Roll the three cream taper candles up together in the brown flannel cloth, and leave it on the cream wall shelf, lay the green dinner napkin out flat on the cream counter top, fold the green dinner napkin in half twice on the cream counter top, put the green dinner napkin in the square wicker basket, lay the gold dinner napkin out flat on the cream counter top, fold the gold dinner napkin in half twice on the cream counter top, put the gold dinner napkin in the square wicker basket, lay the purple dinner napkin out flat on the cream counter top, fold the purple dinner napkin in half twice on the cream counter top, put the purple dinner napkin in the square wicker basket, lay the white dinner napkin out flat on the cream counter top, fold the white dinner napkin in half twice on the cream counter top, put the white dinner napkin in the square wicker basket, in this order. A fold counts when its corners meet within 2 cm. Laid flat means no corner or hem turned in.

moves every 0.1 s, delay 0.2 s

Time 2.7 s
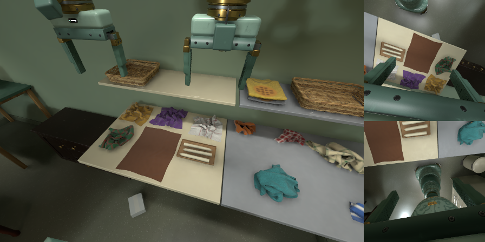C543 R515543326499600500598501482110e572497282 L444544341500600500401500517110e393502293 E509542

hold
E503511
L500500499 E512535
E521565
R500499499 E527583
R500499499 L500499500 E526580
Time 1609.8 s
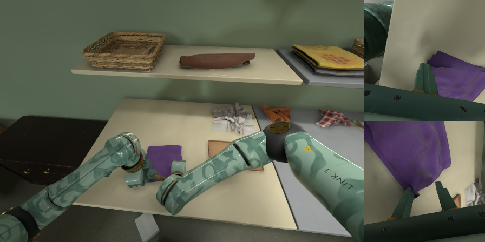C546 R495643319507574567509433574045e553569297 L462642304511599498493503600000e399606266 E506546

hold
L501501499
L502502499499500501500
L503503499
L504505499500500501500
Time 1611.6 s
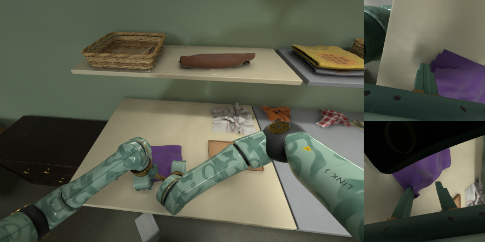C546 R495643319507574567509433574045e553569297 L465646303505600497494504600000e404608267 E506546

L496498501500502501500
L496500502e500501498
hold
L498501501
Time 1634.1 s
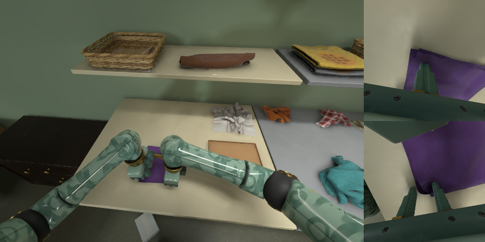C546 R488648309493600501512500599032e558596280 L461649314514599499502500600000e404609264 E506546

R500500500500500500494
hold
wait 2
R500500500500500500490
R500500500500500500490
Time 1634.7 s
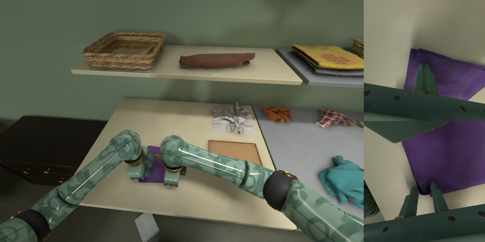C546 R488648309493600501511500599026e558597280 L461649314514599499502500600000e403609264 E506546

R500499500500500500504
hold
R500500500500500500490
R500500500500500500490
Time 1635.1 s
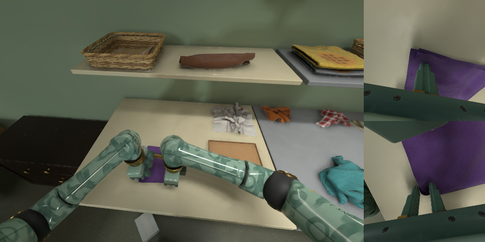C546 R488648309493600501511500599020e558596280 L461649314514599499502500600000e403609264 E506546

hold
hold
hold
hold
R500500499500500500509 L500501500500500499500
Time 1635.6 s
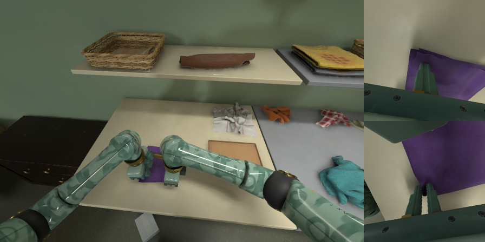C546 R488648309493600501511500599011e558596280 L461649314514599499502500600000e404609264 E506546

R500500499500500500515 L500501500500500497500
L499500500500500496500
R500499500500500500507 L499500500501500496500
L500501500501500496500
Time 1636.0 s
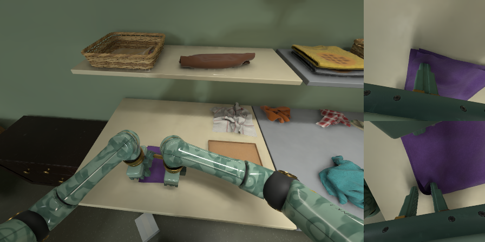C546 R488648309493600501511500599026e558597280 L461649314517599499502500600000e403609264 E506546

R501499500 L500501499500500495500
R502497500 L499501499500500495500
R502495500 L499501500500500495500
R502493500 L499501500500500495500
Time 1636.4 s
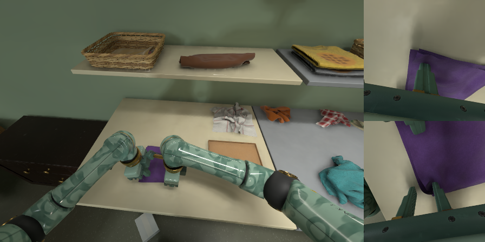C546 R488647309493600501511500599033e558596281 L461649314523597500502500600000e402609262 E506546

R503491500 L499501500500500495500
R504490499 L499501499500500495500
R503490499 L499501499500500495500
R502491499 L500501500500501496500
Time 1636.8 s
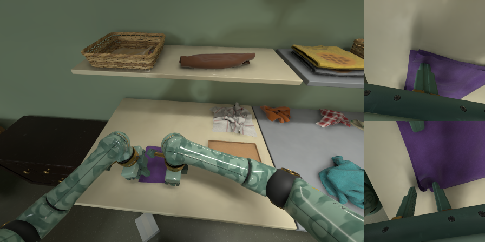C546 R489644309493600501511500599033e559595281 L460648314531595500502500600000e400610259 E506546

R502492500 L500501500500500496500
R502495500500502500500
R501498500500504499500 L500501499500500499500
R500500500500507499500
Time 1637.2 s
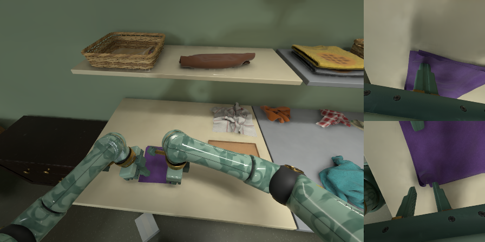C546 R490640309493600501512500599033e561594283 L460648314537593499502500600000e399610257 E506546

R500500500500510500500
R500499500500512500500
R500499500500513500500
R500500500500514500500e499503497
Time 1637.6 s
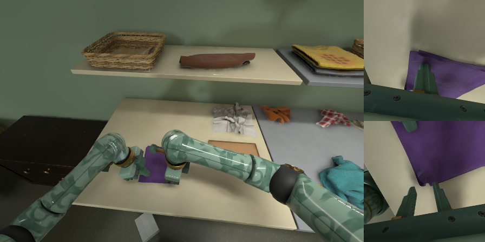C546 R490640309493600502524500597033e561593283 L460648314537593499503500600000e399610257 E506546

R500500500500516500500
R499500499500517500500
R500500500500517500497
R500499500500518500500
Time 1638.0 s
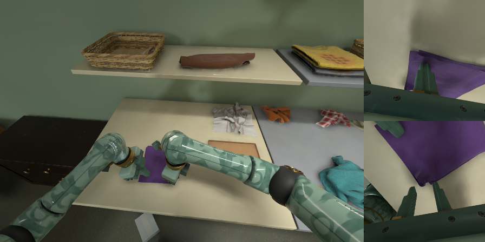C546 R490640309494600503545500589033e561594283 L460648314537593499503500600000e399610257 E506546

R500499500500518500500
R500500500500518500500
R500500500500519500500
R500499500500519500500
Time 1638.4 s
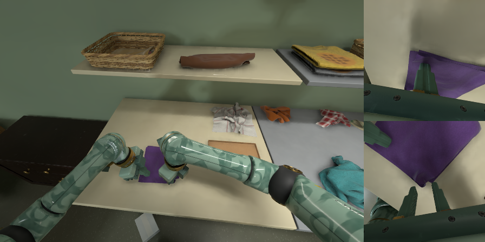C546 R490640309495600505567500574030e560594283 L460648314537593499503500600000e399610256 E506546

R499499500500519500500
R499500500500518500500
R500500500500518500500e498503498
R500500500500518500500
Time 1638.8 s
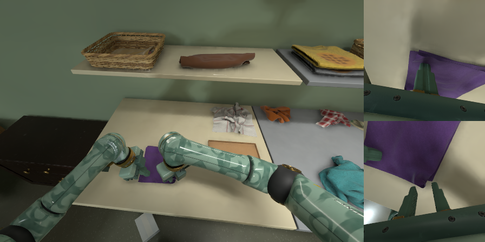C546 R490640309497600506586500552030e560594283 L460648314537593499503500600000e399610256 E506546

R500500499500518500500
R500499500500518500500
R500499500500517500500
R500500500500515500500
